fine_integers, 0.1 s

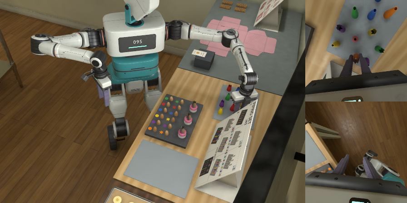R 381 -220 176, 0 0 -100, -94 -34 0, 57. L 508 494 43, 1 0 -100, -4 100 0, 25. Base. Camera 1446 -227 1223, -68 17 -71, 22 98 2
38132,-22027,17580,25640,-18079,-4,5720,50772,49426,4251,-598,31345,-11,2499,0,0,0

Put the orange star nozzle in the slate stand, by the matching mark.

38122,-22050,17555,25643,-18080,-6,5720,50922,47430,8451,223,31437,-28,0,-18,0,-1
